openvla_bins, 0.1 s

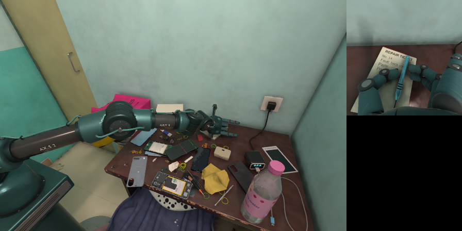R 270 69 909, 57 18 80, 81 7 -59, 20, tips 0 -20 128, 35 101 131, 12 17 131, -12 19 131, -35 98 134. Camera 621, -5 -81 -58

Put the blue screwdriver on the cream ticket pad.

125 121 118 128 134 132 42 128 128 128 128 128 128 128 128 128 128 128 128 128 128 128
